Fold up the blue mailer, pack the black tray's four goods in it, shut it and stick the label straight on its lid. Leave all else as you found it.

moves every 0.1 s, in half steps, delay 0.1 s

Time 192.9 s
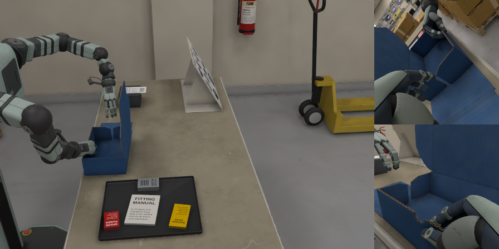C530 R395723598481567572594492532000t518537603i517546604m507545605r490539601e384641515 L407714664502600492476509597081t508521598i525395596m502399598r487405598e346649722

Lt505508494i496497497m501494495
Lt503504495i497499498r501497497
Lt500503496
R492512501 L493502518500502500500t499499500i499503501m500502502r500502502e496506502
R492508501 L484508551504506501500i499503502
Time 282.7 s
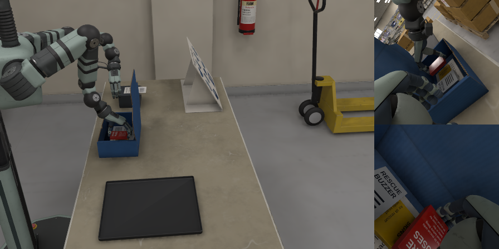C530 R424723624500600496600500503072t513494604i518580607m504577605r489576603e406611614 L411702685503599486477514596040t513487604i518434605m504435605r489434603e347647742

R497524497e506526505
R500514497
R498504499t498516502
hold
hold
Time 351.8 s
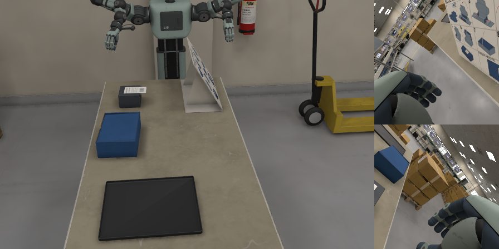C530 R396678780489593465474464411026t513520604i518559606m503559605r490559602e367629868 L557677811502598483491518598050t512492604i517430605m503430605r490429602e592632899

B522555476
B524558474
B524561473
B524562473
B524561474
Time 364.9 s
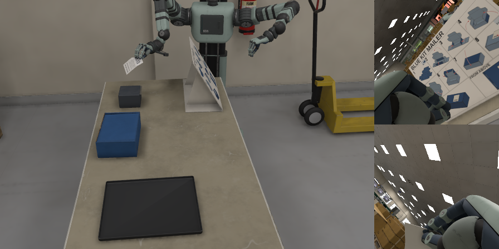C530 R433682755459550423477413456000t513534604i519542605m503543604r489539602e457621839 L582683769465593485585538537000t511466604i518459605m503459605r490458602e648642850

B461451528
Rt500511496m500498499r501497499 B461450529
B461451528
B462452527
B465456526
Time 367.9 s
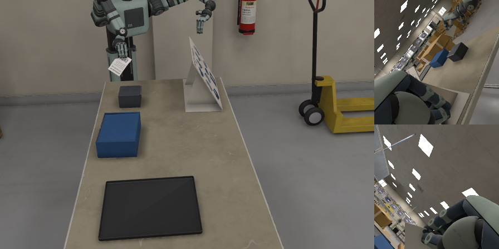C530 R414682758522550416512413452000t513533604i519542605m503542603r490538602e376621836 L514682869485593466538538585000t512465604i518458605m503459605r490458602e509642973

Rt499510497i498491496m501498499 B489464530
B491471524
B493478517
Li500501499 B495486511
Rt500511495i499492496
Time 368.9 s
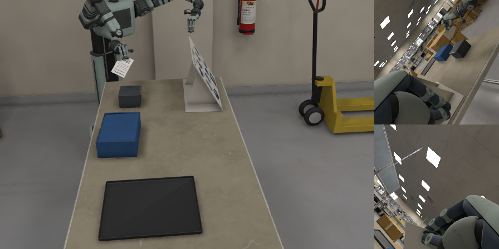C530 R417682754533550420519413454000t513533604i517542605m504542603r490538602e367621825 L501683877489593464526538589000t511465604i518460605m503459605r490458602e481642979

Lt500497499 B488464525
B487458530
B486453534
B484448538
Rt501511496i499493497 B483444541
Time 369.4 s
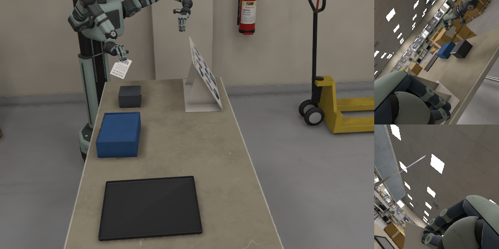C530 R415682749541550424524413456000t513533604i517542605m504542603r490538602e359621815 L486682880493593463516538591000t511466604i518460605m503459605r490458602e456642980

B483441543
B482438545
B481435547
B480433548
B480432549
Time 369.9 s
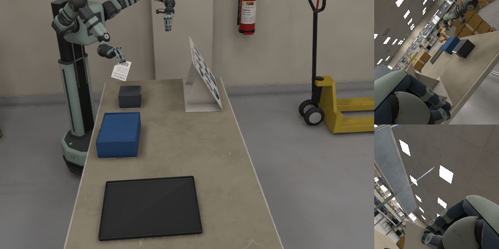C530 R415682741553550432531413461000t513533604i517542605m504542603r490537602e348621798 L462683883499593462501538593000t511466604i518460605m503459605r490458602e417642976

B480432549
B481432549
B481434548
B481435546
B482438544
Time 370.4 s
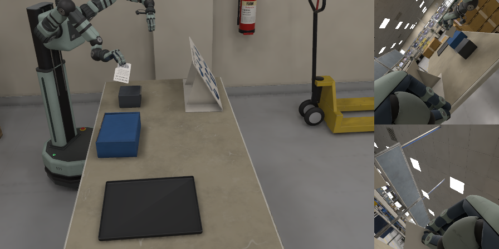C530 R416682733565550443537413467000t513533604i517542605m504542603r490537602e340621776 L436682881507593463483538591000t511466604i518460605m503459605r490458602e374642964

B483441543
B484446540
B484450536
B486455532
Li500498500 B488461528
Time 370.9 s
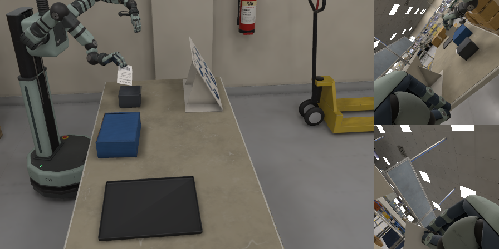C530 R418683726574550454542413473000t513533604i517542605m504542603r490537602e337621757 L415682876512593464469538587000t511466604i518460605m503459605r490458602e340642948

B490467524
B491473520
Li501499500 B493479515
B496486510
B498493505
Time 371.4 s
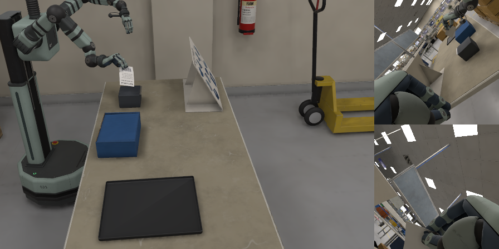C530 R420683722577550461544413477000t513533604i517542605m504542603r490537602e336621746 L403682871515593466462538584000t511466604i518459605m503459605r490458602e323642937

B499497502
B499496501
B499491502
B499486504
B498481505
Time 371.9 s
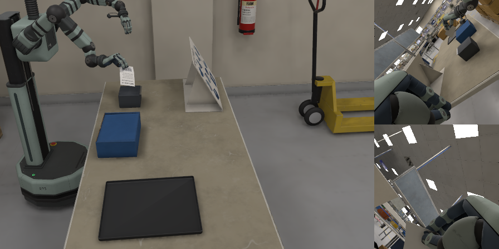C530 R420682722578550461545413478000t513533604i517542605m504542603r490537602e336621744 L402683871516593466461538584000t511466604i519460605m503459605r490458602e320642934

B497476506
B497471507
B496467509
Li500499500 B496463510
Rt501510497i500494498m500498499r500499499 B496459511
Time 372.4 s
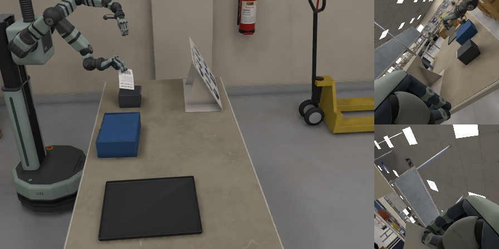C530 R420682711579550463545413479000t513533604i517542605m504542603r490537602e336621731 L398683860517593466459538583000t511466604i519460605m503459605r490458602e315642921

B495455512
B494451512
Ri500492497m500497499 B494448513
B495445514
B494442515
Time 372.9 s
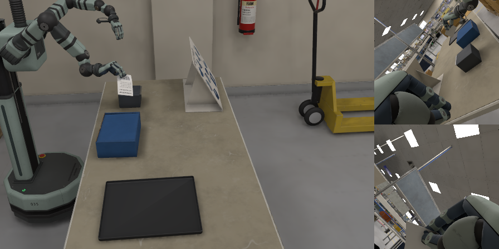C530 R421682693580550467546413481000t513533604i517543605m504542603r490537601e336621709 L392683840518593467455538581000t511466604i519460605m503459605r490458602e306642898

Rt501511496m500497498r500501500 B494439516
B494436517
B493434517
B493432518
B493431518
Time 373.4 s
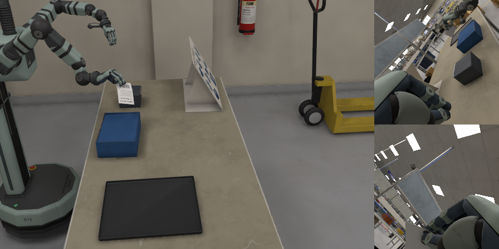C530 R424682669582550472547413484000t513533604i518542605m504541603r490538601e338621680 L386683814520593468450538578000t511466604i519460605m503459605r490458602e297642867

B493429518
Li500499500 B493428519
B493428519
B492428519
B492427519
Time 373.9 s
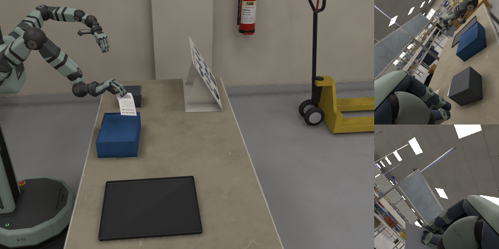C530 R429682642584550478548413487000t513533604i518542605m504541603r490538601e342621646 L381682783523593470444538574000t511466604i519460605m503459605r490458602e288642830

B493428519
B493428518
B493429518
B493430518
B493432518
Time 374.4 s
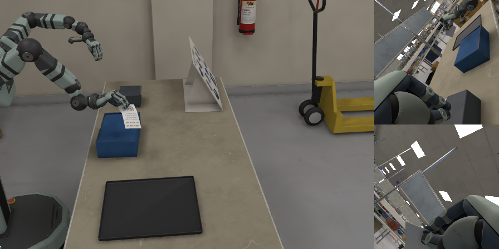C530 R436682614585550484549413491000t513533604i518542605m504541603r490538601e349621612 L378683752525593471439538570000t511466604i519460605m503459605r490458602e282642791

B493434518
B494436517
B494438516
B494441515
B494444514
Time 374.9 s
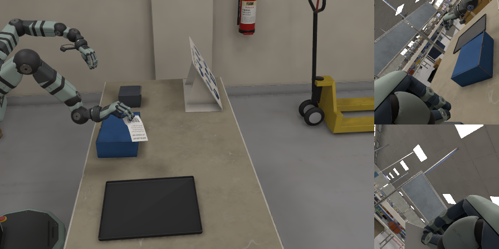C530 R444682592586550490549413494000t513533604i518542605m504541603r490538601e358621582 L377682726526593473435538566000t511466604i519460605m503459605r490458602e279642756

B494447514
B495450513
B495455512
B495458511
Rt500512496r500501501 B496462510
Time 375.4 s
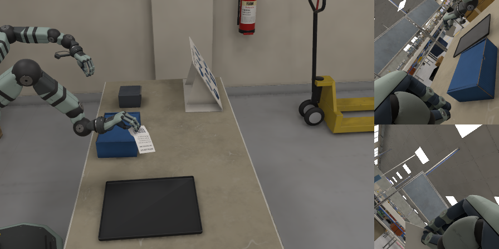C530 R451682572587550494550413496000t513533604i518542605m504541603r490538601e366621559 L378682702528593475432538563000t511466604i519460605m503459605r490458602e278642729

B497466509
B497471508
B497475506
Rr500499499 B497480505
B498484504
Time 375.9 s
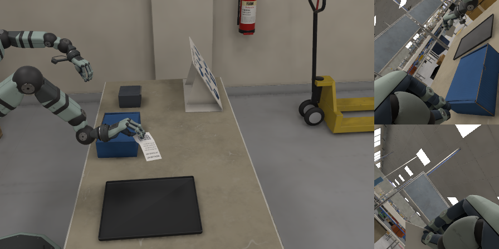C530 R457683559587550497550413498000t513533604i518542605m504542603r490540602e371621545 L379682686529593476429538560000t511466604i519460605m503459605r490458602e278642711

B499489503
B499494502
hold
hold
hold
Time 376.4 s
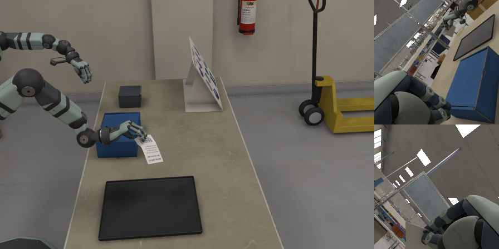C530 R459683556587550498550413499000t513533604i518542605m504542603r490539602e373621540 L379682682529593476429538559000t511466604i519460605m503459605r490458602e278642706

hold
hold
hold
hold
hold
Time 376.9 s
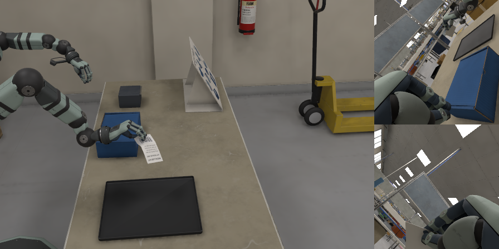C530 R459682556587550498550413499000t513533604i518542605m504542603r490539602e373621540 L379683683529593476429538559000t511466604i519460605m503459605r490458602e278642706

hold
hold
hold
Rm500496498r500501500
hold
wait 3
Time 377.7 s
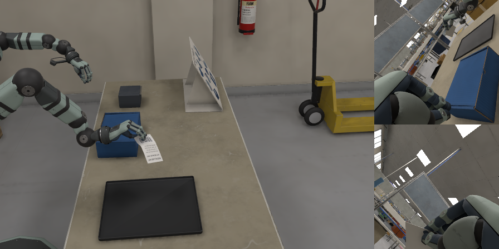C530 R459682556587550498550413499000t513533604i518542605m503542603r490540602e373621540 L379683683529593476429538559000t511466604i519460605m503459605r490458602e278642706

hold
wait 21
R478504533506490499500 L528510482500502500500
R455510567511480499500 L558522465502504501500
R452514577514476499500 L570530459
R453514576515474497500 L570528456502504501500
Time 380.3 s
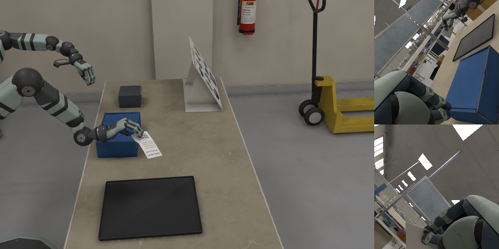C530 R454683564587549507549413499000t513533604i518542605m503542603r490540602e373622540 L385685679528593476430537561000t511466604i519460605m503459605r490458602e285641705

R451512579515474497500 L567526457
R448510579514476499500 L566524458501504498500
R448512579514476499500 L564526460501504498500
R451512579514474499500 L566526458
R451512579514474499500 L568526458502504501500
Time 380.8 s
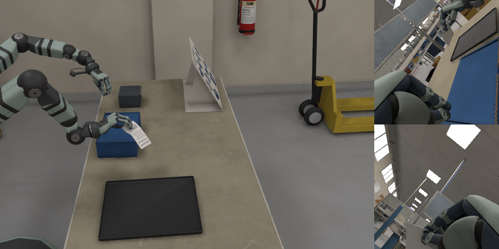C530 R441686587583545533548412498000t513533604i518542605m503542603r490540602e375624545 L405693668526593475432536564000t511466604i519460605m503459605r490458602e306642698

R451510579513476497500 L567528459502504501500
R451512579513476497500 L567526459501504498500
R451512579515476497500 L567526459501504498500
R451512579515476497500 L567526459503504500500
R451512579514474499500 L560524461
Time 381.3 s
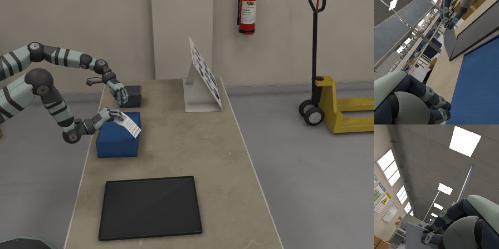C530 R428690610574537557546411498000t513533604i518542605m503542603r490540602e374629558 L424701657524594475434535567000t511466604i519460605m503459605r490458602e327650685

R452510577514474499500 L534514474
R453510573513476497500 L509502492
R469504547507486498500 L497496500
R487500515 L494496501500500500500
hold
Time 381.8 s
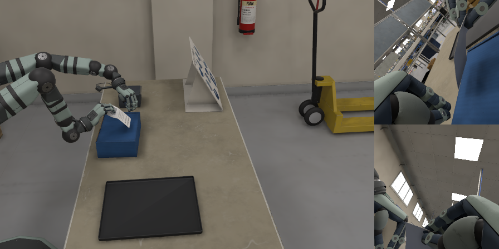C530 R417692630561528574545411497000t513533604i518542605m503542603r490540602e370634573 L433704652524594476435534568000t511466604i519460605m503459605r490458602e336656675

hold
hold
hold
L494498498
R498498499 L493498499
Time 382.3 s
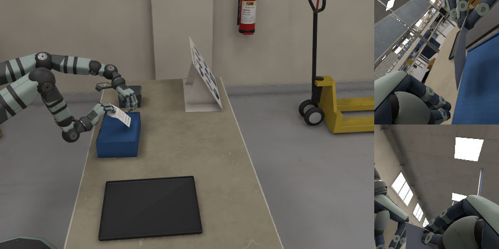C530 R417692630561528574545411497000t513533604i518542605m503542603r490540602e370634573 L433704652524594476435534568000t511466604i519460605m503459605r490458602e336656675

hold
hold
R498498499
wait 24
Li500498500
hold
hold
R496508499498500496500
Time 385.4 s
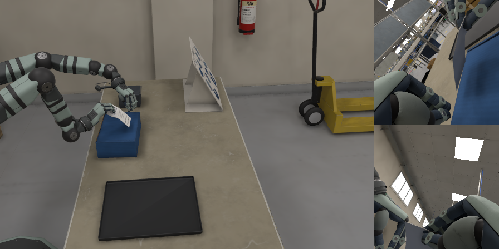C530 R417692630561528574545411497000t513533604i518542605m503542603r490540602e370634573 L433704652524594476435534568000t511466604i518459605m503459605r490458602e335656676

R496516499496500492500
R496520499496498492500
R493522499495498493500
R493522499
R494522498497500500500 L496498492
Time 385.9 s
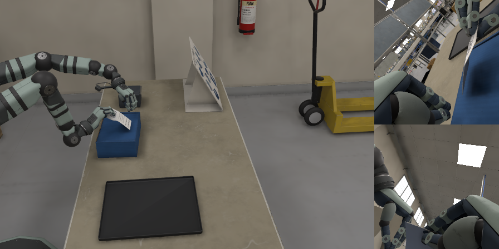C530 R416697630562528574540408501000t513533604i518542605m503542603r490540602e370638576 L433704652524594476435534568000t511466604i518459605m503459605r490458602e335656676

R494524498499500504500 L496502473
R491524498501500506500 L498506452
R490522497501500508500 L499510442
R490522497500500510500 L498510439
R487522497499500514500 L499508442
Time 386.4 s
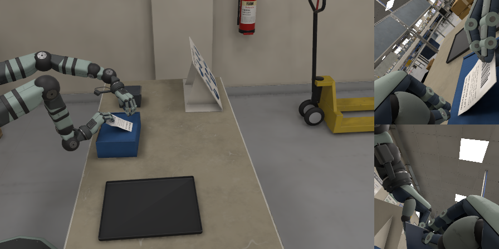C530 R414704630561531573544410502000t513533604i518542605m503542603r490540602e372643577 L433706644524594476435534568000t511466604i518459605m503459605r490458602e336655674

R486520499500500516500 L499510445
R491510498500500510500 L498514452
L498518462
L497522479
L496520492
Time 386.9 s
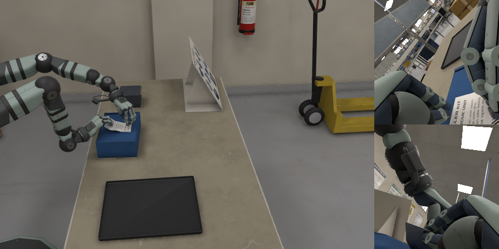C530 R412708630557537573552415502000t513533604i518542605m503542603r490540602e372643576 L433710630523594476435534568000t511466604i518459605m503459605r490458602e338655670

L497512500
hold
hold
hold
hold
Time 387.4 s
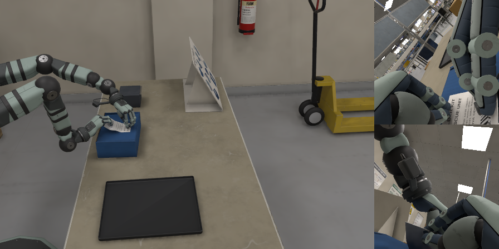C530 R412708630557537573552415502000t513533604i518542605m503542603r490540602e372643577 L433713630524594476435534568000t511465604i518459605m503459605r490458602e339657670

L497500497
L497504497
L497506497
L497508500t501493497i500501499m501502499
L498508499t502484492i500507496m501505497
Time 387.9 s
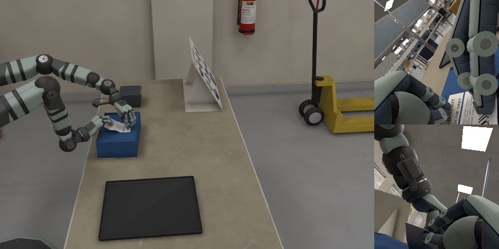C530 R412708630557537573552415502000t513533604i518542605m503542603r490540602e372643577 L433713630524594476435534568000t511465604i518459605m503459605r490458602e339657670

L497508497t503476486i499512493m501508495
Lm500507496
Lt504479488
Rt501509497i499495498m500497498 L497504497t506479489
Rt500503499i500498499m500499499 L498506499i502510495
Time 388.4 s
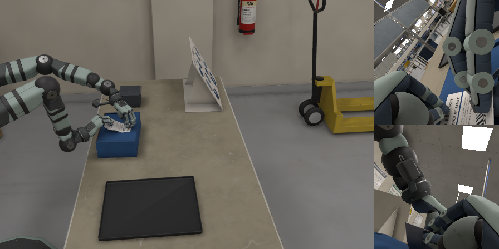C530 R412708630557537573552415502000t513533604i518542605m503542603r490540602e372643577 L433714630524594476435534568000t508461601i515462603m502459604r490458602e339657670

Rt500499500i500501500m500501500 Lt507479489
Rr500501500 Li502511495
Rt500499500i500501500m500501500r500502500 L498508499
Rt500499500i500501500m500501500 Lt506482491i502509496m502506497
R498500499t500497500i500503500m500503500r500504500 Lt504490496i502504499m502504499
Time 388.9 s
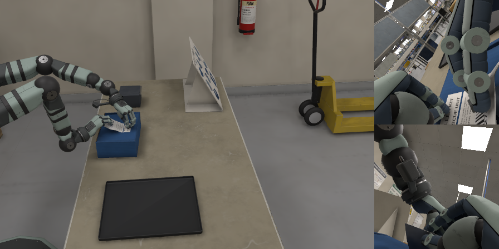C530 R412708630557537573552415502000t512531605i518543605m503543603r490541602e372643577 L433714629524594475435534568000t509460601i515461604m502459604r490458602e339658670

Rt500493500i500509500m500507501r500508500 Lt503499499i504499501m501501500
Rt501491499i500509500m500509501r500510500 Lt503502500i505497501m501500501
Rt501492499i500507500m500507501r500509501 Lt501502500i502498501m500500501
Rt501494499m500504501 Lt501502500
L496508499t500501500
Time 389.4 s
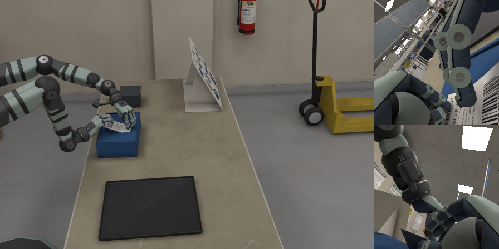C530 R412708630557537573552415502018t512522604i518553605m503552604r490553602e372644577 L433714630524594476435535568000t511462602i519458605m503459604r490458602e339658670

Rt501499500r500501500 Lt501496499i499503499m500500501
Rt501501500 Lt502486494i499509496m500504499
Rt501502501 Lt504477489i498515493m501507497
Rt501503501 Li497513493
Rt501503501
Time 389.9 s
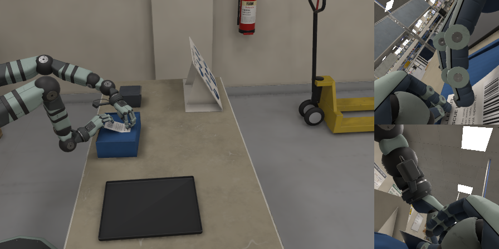C530 R412708630557537573552415502020t513521604i518553605m503553605r490554602e372644577 L433714629524594475435535568000t511457600i517461604m502459604r490458602e339658670

Rt500503500 Li500512494
R498498499
R487498497500500503500 Lt506482491i500513494m503507496
R475496492t500501500e512502482 Lt504486492i500510495m502506497
R465494489499500504500e515500476 Lt502494497i501506498m501504499
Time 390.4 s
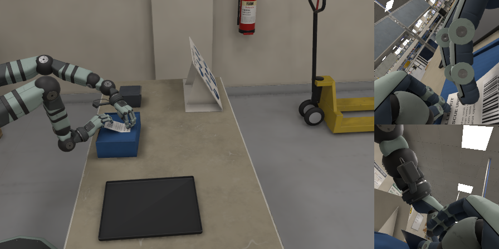C530 R411708629557538573553415502017t511523605i518553605m503553605r490554602e373643576 L433714630524594475435535568000t511456601i517460605m503458605r490458602e339658670

R462494487498502506500t503501500e514496473 Lt501502500i502501500m500502500
R461492484487508510500 Lt501505501i503498501m501501501
R458492481474514515500 Li501498501m500501500
R461492481468516517500 Lt499504500m500501500
R466492485468514517500 Lt499504500
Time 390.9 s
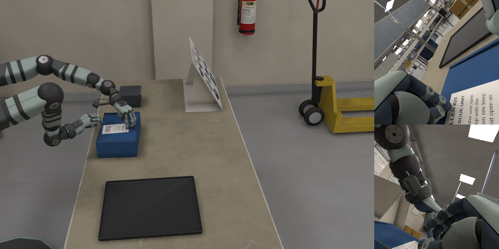C530 R400706625558552562561422509016t513524605i518553605m503553605r490554602e380643562 L433714630524594475435535568000t512458601i519460605m503458605r490458602e339658670

R469490490470512514500 Lt498504500
R472488490471512513500
R475488487471512513500 Lt498504501i501498501
R476488485469514513500
R471490484464518515500 Lt498504501
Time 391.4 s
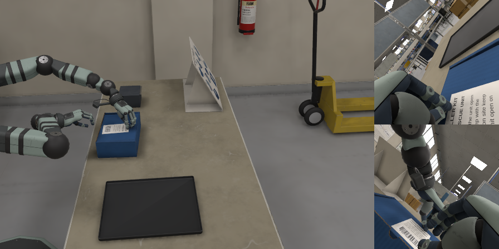C530 R394705620555575536574436521016t513524605i518553605m503553605r490554602e386676534 L433714629524594476435534568000t511460600i520460605m503459605r490458602e339658670

R473494486466516516500 Li501497501
R484498492481508510500
hold
L496510499i501499500
Lm501501500
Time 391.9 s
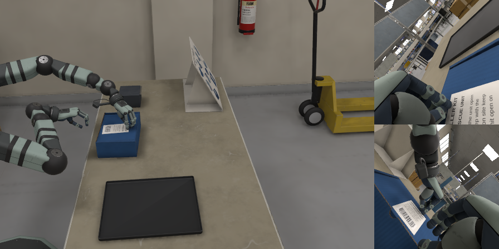C530 R389704616550585516581447525016t513524605i518553605m503553605r490554602e381695537 L433714630524594476435535568000t512460600i521457606m503459605r490458602e339658670

hold
Lt497503501
R497502503
Li499501500
R499500502
hold
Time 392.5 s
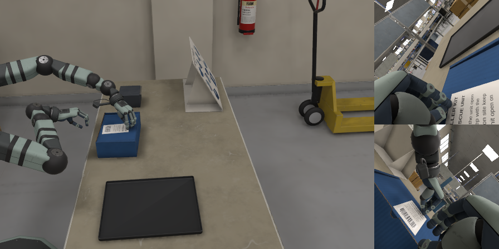C530 R389705617550585516581447525016t513524605i518553605m503553605r490554602e381695538 L434714630525594476435535568000t512461600i522457606m504459605r490458602e339658670

hold
Lt497502501
Rt507504500i500508501m500503501
Rt528516495i502526500m500515504r499509502
Rt540531484i503547492m500540502r498526502
Rt534543470i504553479m500562488r497549493 Li499502499
